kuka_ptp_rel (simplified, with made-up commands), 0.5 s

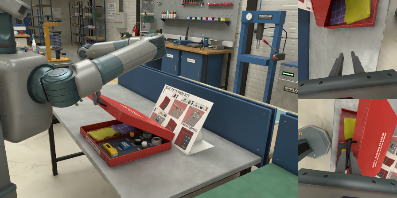R joints 106 21 -97 126 -86 87 42, 466 -51 1080, 14 -8 -99, 86 -48 16, 11. L joints 73 61 -82 113 -107 52 -52, 646 255 973, 43 -39 -82, -84 17 -52, 28. Torso joints 760. Base. Camera -523 -889 1513, 84 46 -31, 48 -87 2

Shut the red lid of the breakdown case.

R: PTP_REL {A1 -11.37, A2 -3.23, A3 -6.81, A4 0.65, A5 -11.20, A6 -5.67, A7 5.52}
R: GRIP(9.3)
L: PTP_REL {A1 0.07, A2 0.03, A3 0.03, A4 0.06, A5 0.06, A6 0.07, A7 0.01}
